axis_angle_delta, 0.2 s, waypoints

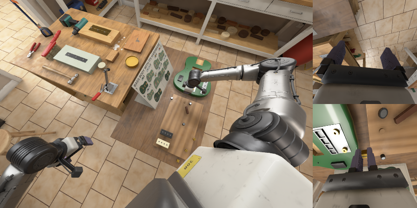R 324 -450 97, 0 0 -100, -46 89 1, 15. L 400 240 315, 0 0 -100, 0 100 0, 94. Base. Camera 201 -36 807, 26 -23 -94, -66 -75 0

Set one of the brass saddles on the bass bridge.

right position: 2.9 -5.2 0.1; rotation: -0.24 -0.32 -0.91 1.3; gripper: 0.0
left position: 0.0 0.0 0.0
base: 0.0 0.0 0.0
